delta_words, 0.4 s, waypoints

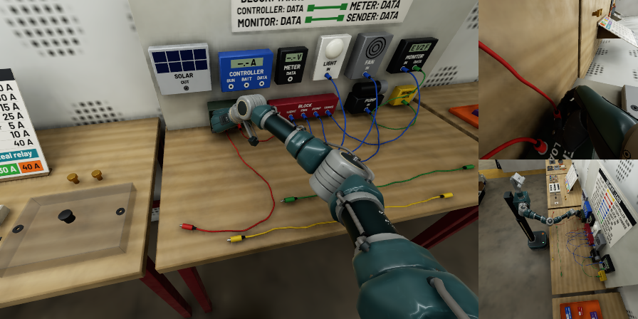R -57 487 666, 2 67 74, -96 21 -16, 3, tips 16 34 106, 19 58 108, 6 45 63, -10 44 55, -21 42 51. Base. Head -12 45. Camera 520, 0 71 71, 100 0 0

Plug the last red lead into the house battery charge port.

R away 8 tipaway 0 close 3t504519488i503482488m500500500r500500500l500501500 B500500500
